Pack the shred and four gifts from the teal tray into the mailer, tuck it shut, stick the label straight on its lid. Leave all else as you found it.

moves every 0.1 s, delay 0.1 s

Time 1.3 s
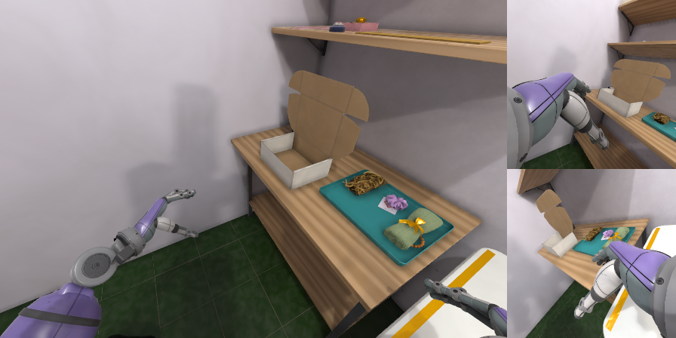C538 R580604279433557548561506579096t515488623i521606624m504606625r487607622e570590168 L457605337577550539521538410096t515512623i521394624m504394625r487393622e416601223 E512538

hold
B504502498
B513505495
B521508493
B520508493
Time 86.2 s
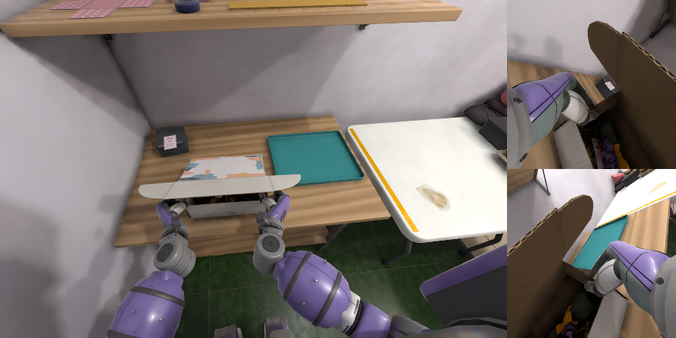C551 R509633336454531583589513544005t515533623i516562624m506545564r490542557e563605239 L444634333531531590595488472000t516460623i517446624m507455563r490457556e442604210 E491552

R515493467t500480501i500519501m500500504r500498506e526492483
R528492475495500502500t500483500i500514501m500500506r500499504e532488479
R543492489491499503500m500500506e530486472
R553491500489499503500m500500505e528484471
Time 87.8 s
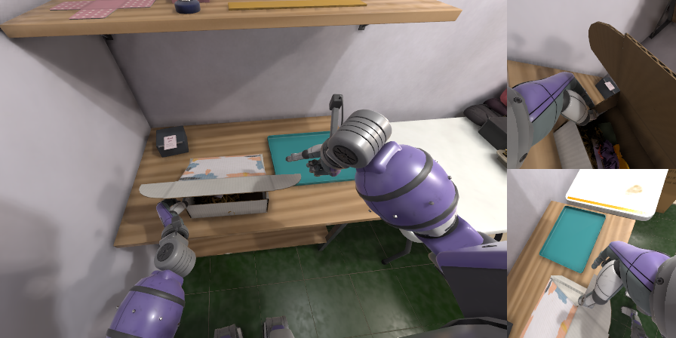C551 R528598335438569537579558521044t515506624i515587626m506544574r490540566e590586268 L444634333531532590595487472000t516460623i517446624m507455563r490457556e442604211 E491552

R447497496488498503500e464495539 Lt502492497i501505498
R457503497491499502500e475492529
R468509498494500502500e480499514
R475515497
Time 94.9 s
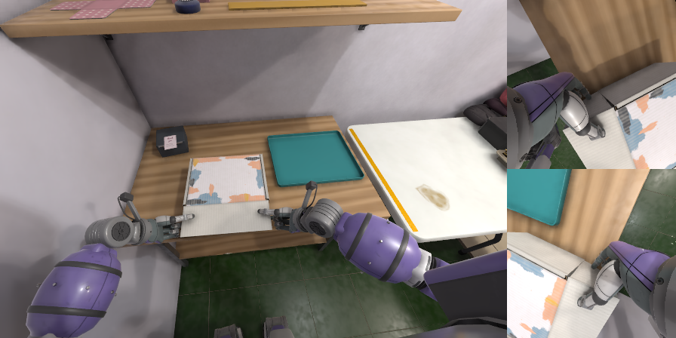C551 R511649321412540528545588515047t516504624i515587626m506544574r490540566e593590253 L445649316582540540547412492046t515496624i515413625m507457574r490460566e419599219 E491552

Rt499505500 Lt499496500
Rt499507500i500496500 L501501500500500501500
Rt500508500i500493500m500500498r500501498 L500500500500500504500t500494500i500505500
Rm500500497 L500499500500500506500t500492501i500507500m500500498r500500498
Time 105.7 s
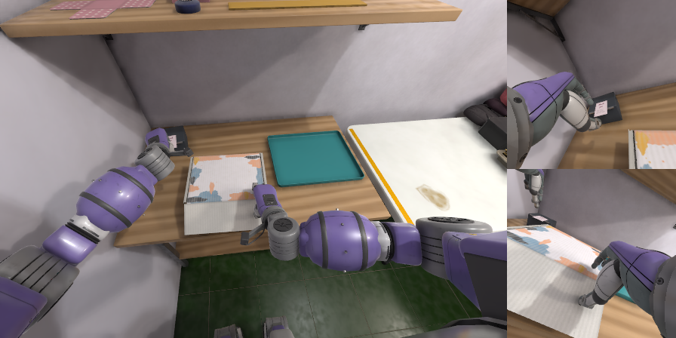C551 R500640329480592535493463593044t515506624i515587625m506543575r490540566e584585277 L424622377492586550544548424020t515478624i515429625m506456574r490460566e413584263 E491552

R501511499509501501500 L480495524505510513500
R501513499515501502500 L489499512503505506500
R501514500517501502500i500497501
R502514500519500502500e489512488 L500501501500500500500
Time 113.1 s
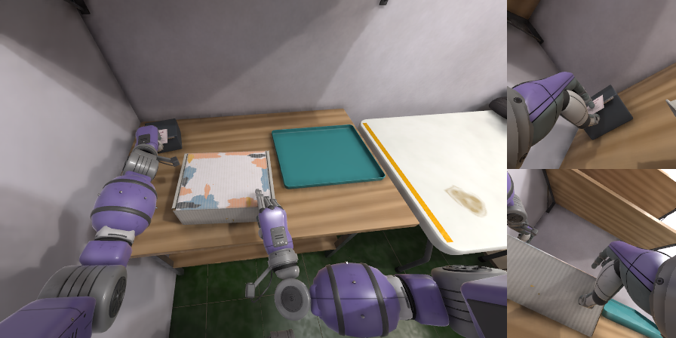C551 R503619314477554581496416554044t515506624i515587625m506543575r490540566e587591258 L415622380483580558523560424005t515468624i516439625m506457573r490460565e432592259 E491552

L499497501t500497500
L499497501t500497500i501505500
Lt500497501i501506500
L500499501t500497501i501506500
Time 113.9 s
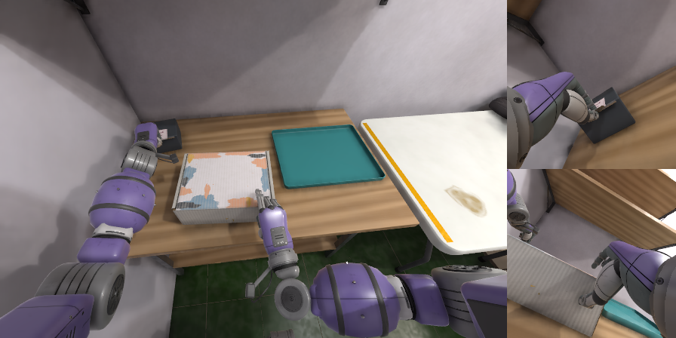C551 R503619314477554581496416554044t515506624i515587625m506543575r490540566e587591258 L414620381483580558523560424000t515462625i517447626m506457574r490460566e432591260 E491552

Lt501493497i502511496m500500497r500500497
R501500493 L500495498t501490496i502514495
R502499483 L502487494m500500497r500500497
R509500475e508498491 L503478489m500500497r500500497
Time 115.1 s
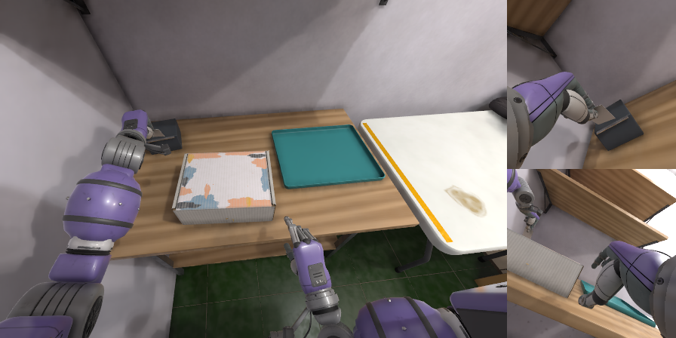C551 R522623296476554581496416554044t515506624i515587625m506543575r490540566e600583249 L417603373483580558523560424000t515460624i517450625m506456565r490459557e424593253 E491552

Lm500499499r500499499
R500500500
hold
hold
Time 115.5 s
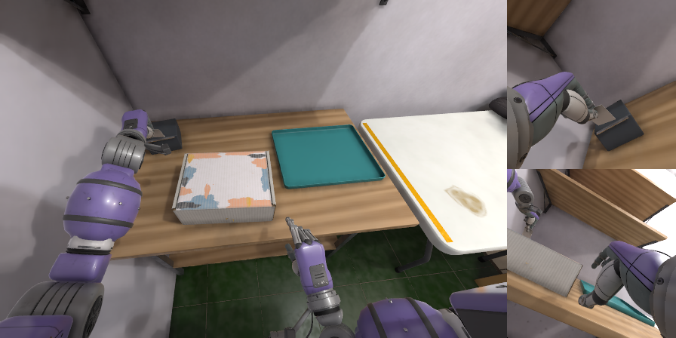C551 R522623296477554581496416554044t515506624i515587625m506543575r490540566e600583249 L417603373483580558523560424000t515460624i517450625m506455563r490458556e425593253 E491552

L500499500
hold
hold
hold
L510496494500501500500
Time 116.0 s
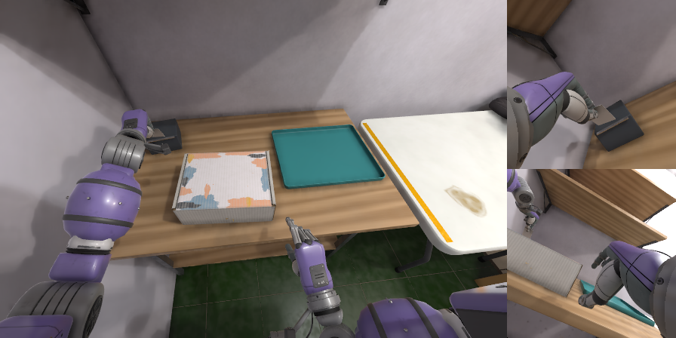C551 R522623296477554581496416554044t515506624i515587625m506543575r490540566e600583249 L417603373483580558523560424000t515460624i517450625m506455563r490458556e425593253 E491552

L521492487501501499500
L533487480501502499500e507510486
L538484477502503499500e509510485
L541482475502503499500e512510485
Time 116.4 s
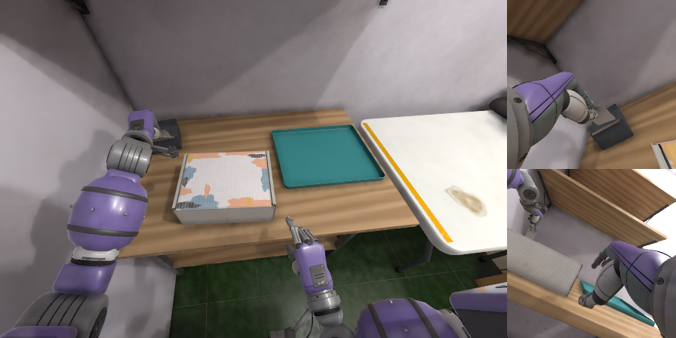C551 R522623295477554581496416554044t515506624i515587625m506543575r490540566e600583249 L427598367485579559522561424000t515460624i517450625m506455563r490458556e426595250 E491552

L542483475502503498500
L543484475502503498500
L542486475502503498500e512507489
L544489474502503498500e507505489
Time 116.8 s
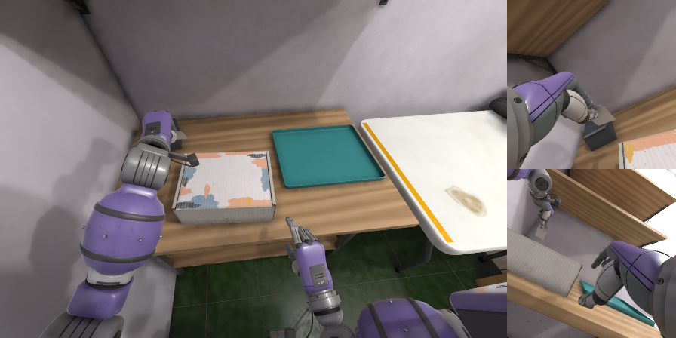C551 R522623296477554581496416554044t515506624i515587625m506543575r490540566e600583249 L445591357489578562520563425000t515460624i517450625m506455563r490458556e433600243 E491552

L543493474502503498500e504504489
L544499473502503498500e506505487
L544507473502503499500e506505486
L542514474502503499500e507505484
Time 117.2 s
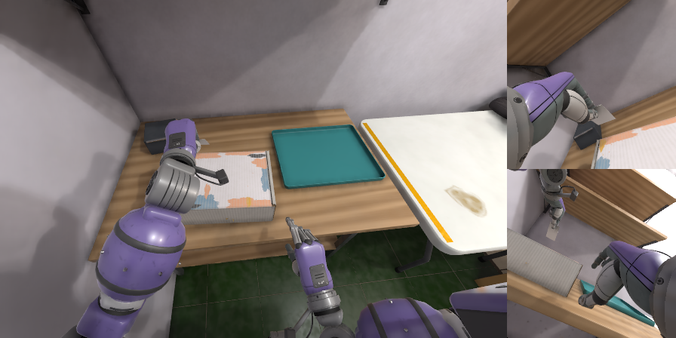C551 R522623296477554581496416554044t515506624i515587625m506543575r490540566e600583249 L463589345494576565519565426000t515460624i517450625m506455563r490458556e436602238 E491552

L539519476501503498500e505504484
L530523482501503498500e500502487
L518522489e499501490
L508515495e500501493
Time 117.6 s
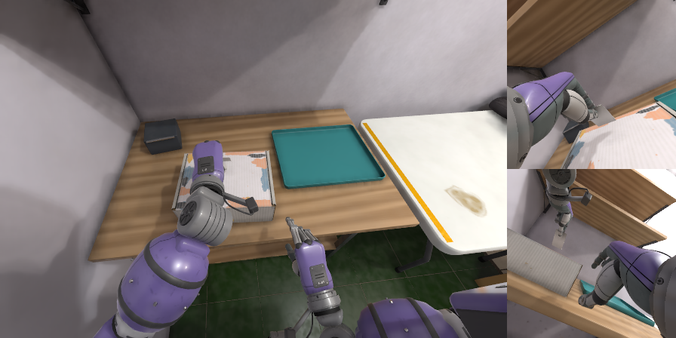C551 R522623296477554581496416554044t515506624i515587625m506543575r490540566e600583249 L477597337498574567517566427000t515460624i517450625m506455563r490458556e438603232 E491552

Le500500497
hold
L500500500
L500501500t503486495i503515494
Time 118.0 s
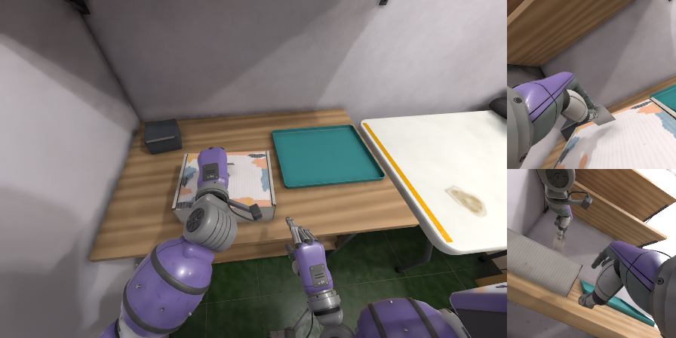C551 R522623296477554581496416554044t515506624i515587625m506543575r490540566e600583249 L479600336498574567517566427000t515460624i517450625m506455563r490458556e438604230 E491552

L500506501501500500500t504474488i505527485m500500502r500500501
L499512501503499499500t507462478i509538474m500500501
L499515498t507461477
L500514495i509538474m500500499r500499500
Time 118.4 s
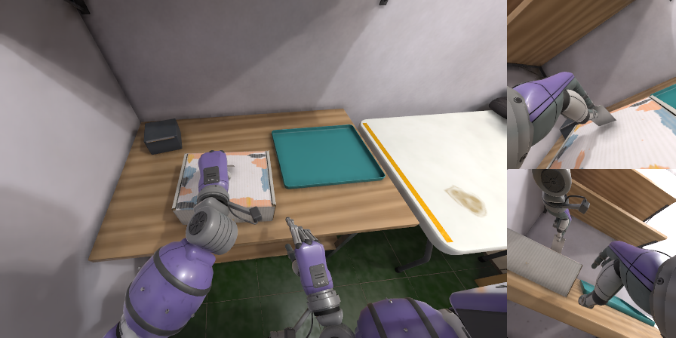C551 R522623296477554581496416554044t515506624i515587625m506543575r490540566e600583249 L479603336498573569518568429000t515460624i517451625m506455564r490458557e438604229 E491552

L500513494
L500514493
L500512493i509538473r500500499
L501511493
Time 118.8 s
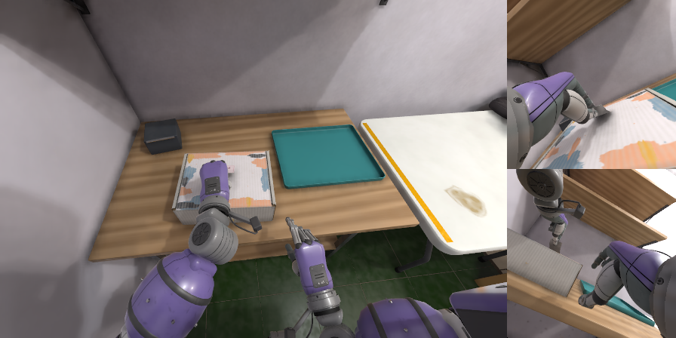C551 R522623296477554581496416554044t515506624i515587625m506543575r490540566e600583249 L479608333498573569518568429000t515459624i517451625m506456563r490457556e438604224 E491552

L500511493
L500510493499500500500t505470485i506530482
L499505498495500500500t502489496i502511495e496499503
L499500503490500500500t500501500i500499500e497499514
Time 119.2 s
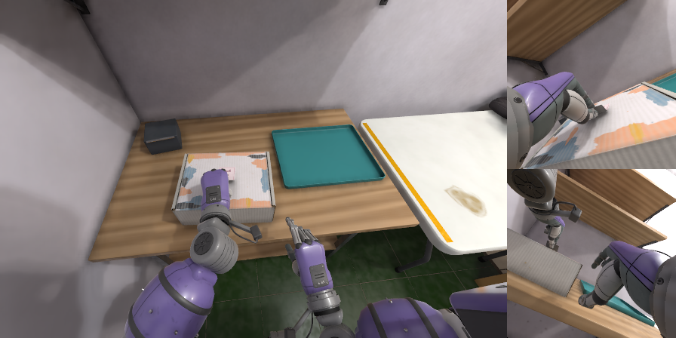C551 R522623296477554581496416554044t515506624i515587625m506543575r490540566e600583249 L479613330498573568518567428000t515459624i517451625m506456563r490457556e438604221 E491552

L499497506485500500500t500501500i500499500
L500497507481500499500t500502500i500499500
L500498507479500499500t500502500i499498500e501496534
L500499507479500499500t500506500i499493500m500500502r500501502e495492540
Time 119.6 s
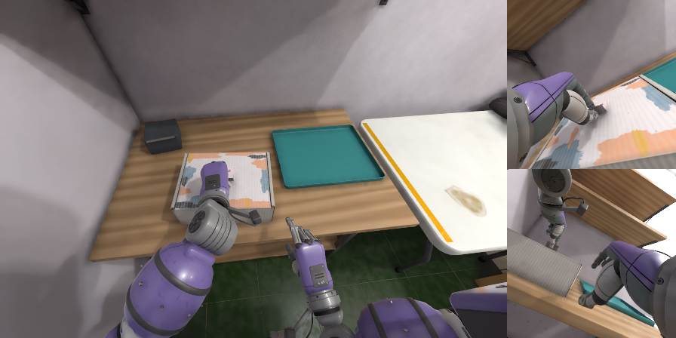C551 R522623296477554581496416554044t515506624i515587625m506543575r490540566e600583249 L479612332499587549519549415000t515462624i517449625m506456563r490457556e438604228 E491552

L500500506480500499500t501510500i499490500m500501505r500501505e494490540
L500500506480500499500t501510500m500501504r500501505e494488540
L500501505480501499500t501508500m500502505r500501505e496486538
L500501505479501499500i499498500m500502504r500501505e495483539
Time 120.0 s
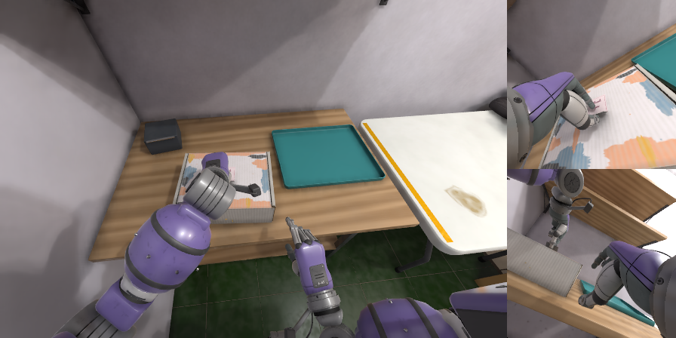C551 R522623296477554581496416554044t515506624i515587625m506543575r490540566e600583249 L479613334500597522519522404008t515471624i516439625m506457568r490458560e437600245 E491552

L500502504479500499500m500501504r500501504e494480538
L500502504480500499500t501501501r500501503e493478537
L500502504481500499500t501500501m500499502e495478532
L500502503483500499500t501505500i500493500e498481527
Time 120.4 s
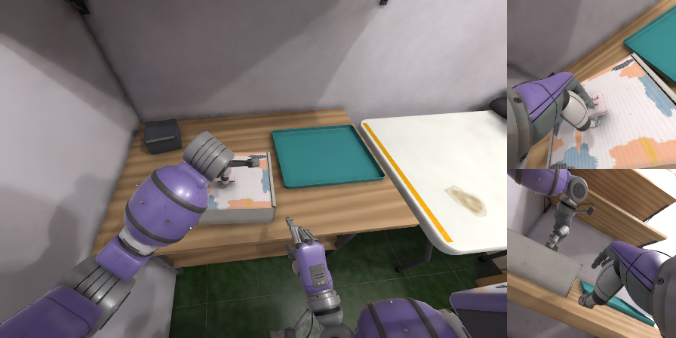C551 R522623296477554581496416554044t515506624i515587625m506543575r490540566e600583249 L478614334501600494519494402012t515475624i515438625m506458572r490460565e434592260 E491552

L500503499488500500500t501512500i500485501
L501503496t500515500i500481501m500499501
L501502496t499514499i499478501
L500503497t499503499i499478501
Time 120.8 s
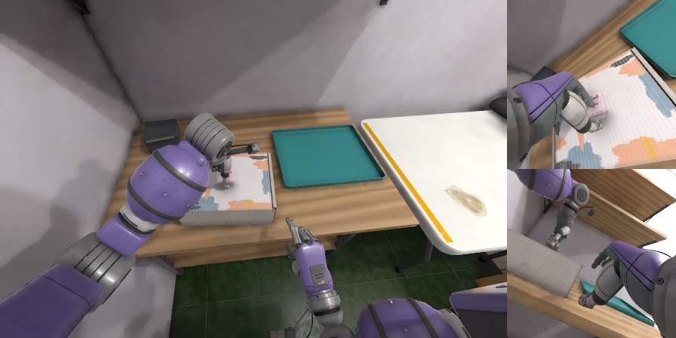C551 R522623296477554581496416554044t515506624i515587625m506543575r490540566e600583249 L479613334501598480519480404026t516486625i516433624m507457574r490460566e434587268 E491552

L500504497t499495500i498481501
L500504497
L499504497t500496500i498485501
L499504498t500498500i499486501
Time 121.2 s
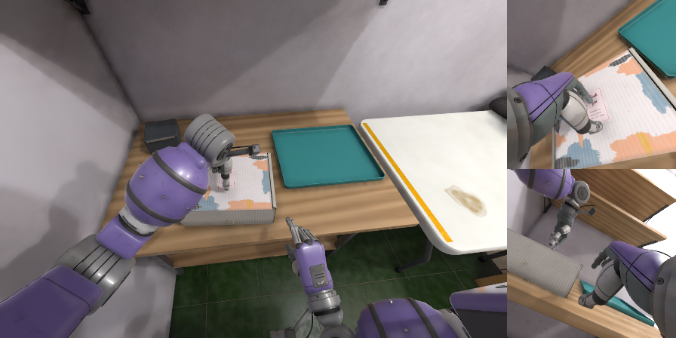C551 R522623296477554581496416554044t515506624i515587625m506543575r490540566e600583249 L479613332501598480519481404028t515483624i515425624m507457574r490460566e434587268 E491552

L499504498
Li498488501
L499505499i498489501
Li498490501
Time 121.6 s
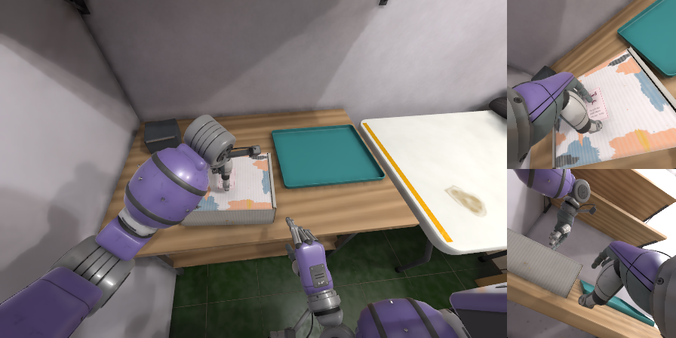C551 R522623296477554581496416554044t515506624i515587625m506543575r490540566e600583249 L479612332501598481519481404028t515482624i515421625m507457574r490460566e434587267 E491552

Li499491501
Li499492500
L498505500i499493500
L498500500
L498495501500500500500i499494500
L499493504505504500500i499497500
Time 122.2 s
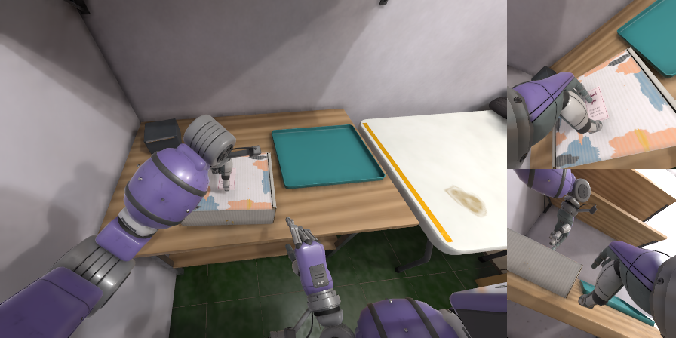C551 R522623296477554581496416554044t515506624i515587625m506543575r490540566e600583249 L479612331501598480519481404029t515482624i515420626m507457574r490460566e434587267 E491552

L501495507511509500500i501506500
L502503509513511500500i501508500
L502508509513511500500i501507499
L501510505508507500500
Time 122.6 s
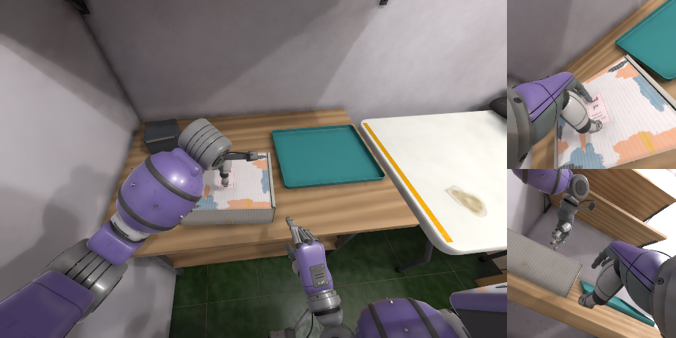C551 R522623296477554581496416554044t515506624i515587625m506543575r490540566e600583249 L479611334499600493509493401028t515482624i515421626m507457574r490460566e430588265 E491552

L500510502
L501508500
L500505500
L500505499t500496500i500504500
